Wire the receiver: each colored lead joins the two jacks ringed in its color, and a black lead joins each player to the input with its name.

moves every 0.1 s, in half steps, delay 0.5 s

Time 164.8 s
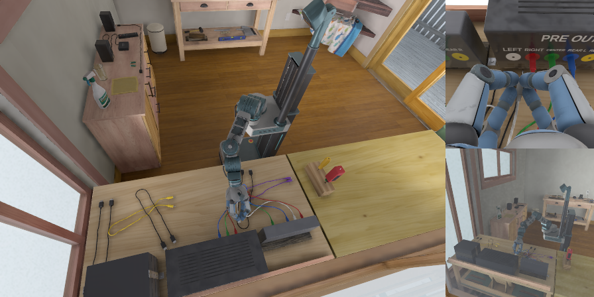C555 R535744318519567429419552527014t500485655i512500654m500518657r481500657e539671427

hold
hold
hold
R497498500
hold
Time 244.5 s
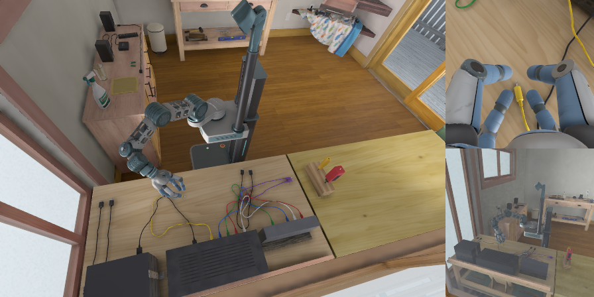C555 R457757354570567474431553450037t500472658i528500658m500528658r472500658e432685421

R498510499t500505498i493500497m500493497r507500497
R498506499t500505500i494500500m500495500r505500500
R500506500t500503501i496500501m500497501r503500501
Rt500503501m500504501r497500501
R502504501t500505500i497500500m500505501r495500501
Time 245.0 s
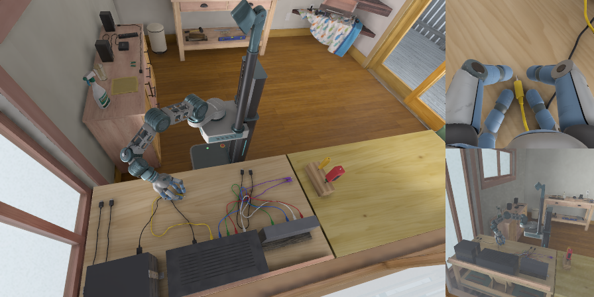C555 R457764354571567476433553448032t500474658i525500658m500526658r474500658e431690420

R500506500t500503499i496500498m500497499r503500499
Rt500503498i494500497m500494499r506500499
Rr506500498
hold
hold
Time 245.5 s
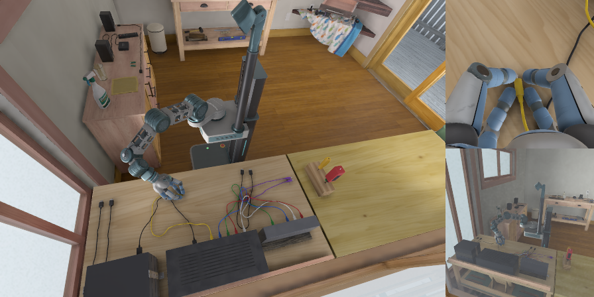C555 R457765354570567476433553448022t500480658i519500658m500521656r479500656e431691419

Rm500496498
R502498501
R502478501
R502454501
R500444500
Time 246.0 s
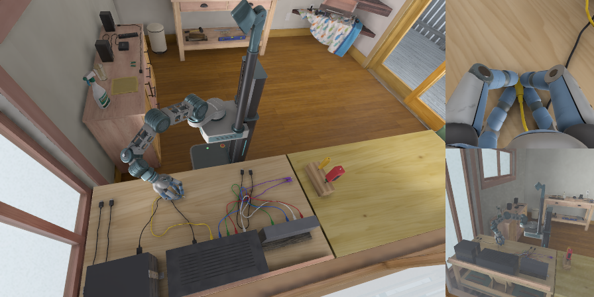C555 R457766354570567476433553448017t500483656i514500655m500519656r481500656e431691419

R500452500
R500472500
hold
hold
hold
hold
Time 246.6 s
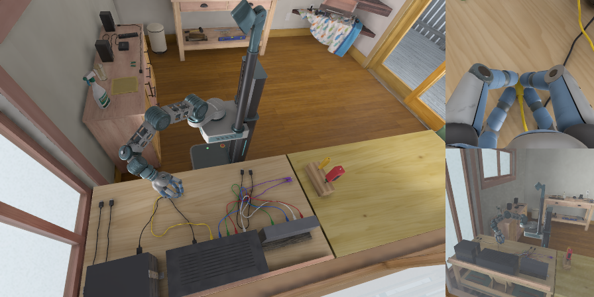C555 R457758354570567476432553448017t500483656i514500655m500520656r480500656e431687420

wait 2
R521492496498510499500
R543484493498520496500
R563478493498530496500
R570476491498536496500
R576476490496538495500
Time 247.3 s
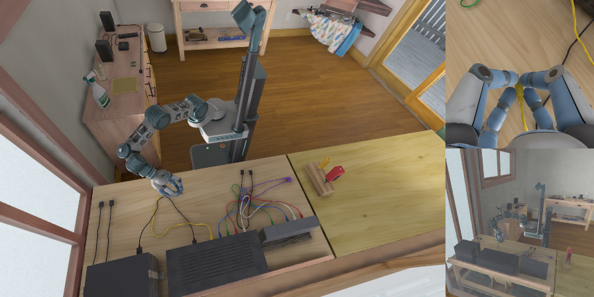C555 R457755354570567476433553448017t500483656i514500655m500520656r480500656e432686421

R578476489496538495500
R577476491496538495500
R578476489496538495500
R578478489495538496500
R580478488494538495500
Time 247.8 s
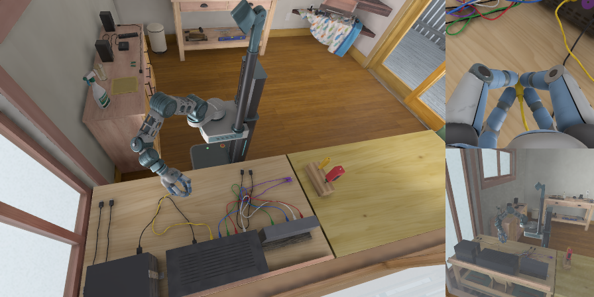C555 R470750351565564459424555464017t500483656i513500655m500520656r480500656e441670425

R580480488494538495500
R578484489495540496500
R580488488494540498500
R580492488494540498500
R579502485494538498500
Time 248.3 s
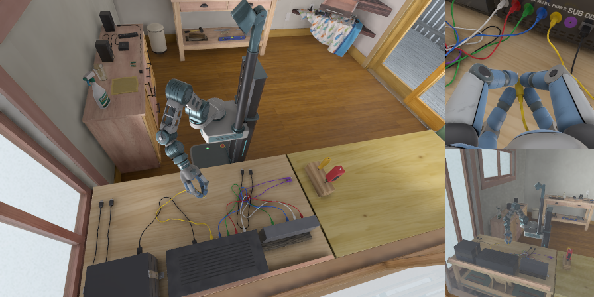C555 R490744348550559437419557488017t500483656i513500655m500520656r480500656e460654431

R577508485496538499500
R567510488494534501500
R552508492496526502500
R526506495497516500500
hold
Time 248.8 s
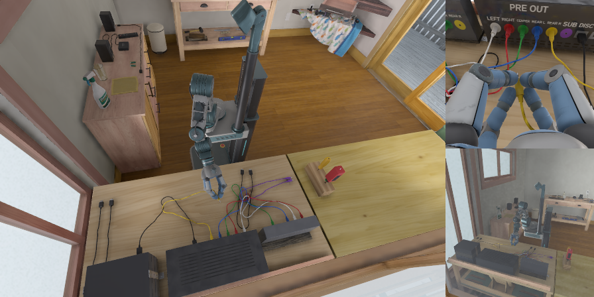C555 R511741344525553419422560516017t500483656i513500655m500520656r480500656e492647436

R500502500
R500500500502500501500
hold
hold
hold
